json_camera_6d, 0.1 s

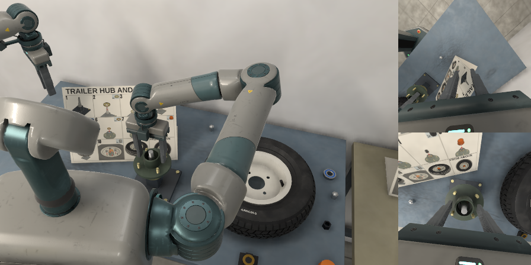R -163 80 1204, -1 69 72, 96 22 -20, 76. L -518 -153 1204, -1 70 71, -61 -57 55, 37. Base. Camera 1086, 1 -69 -72
{"right": {"position": [-0.163, 0.080, 1.204], "rotation": [0.296, -0.687, 0.664, 0.955, 0.217, -0.201], "gripper": 0.076}, "left": {"position": [-0.518, -0.153, 1.204], "rotation": [-0.789, 0.435, -0.433, -0.614, -0.566, 0.550], "gripper": 0.037}, "base": [0.000, 0.000, 0.000]}

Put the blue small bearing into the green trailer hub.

{"right": {"position": [-0.148, 0.048, 1.171], "rotation": [0.313, -0.682, 0.661, 0.950, 0.228, -0.214], "gripper": 0.076}, "left": {"position": [-0.518, -0.153, 1.204], "rotation": [-0.789, 0.436, -0.433, -0.614, -0.566, 0.550], "gripper": 0.037}, "base": [0.000, 0.000, 0.000]}
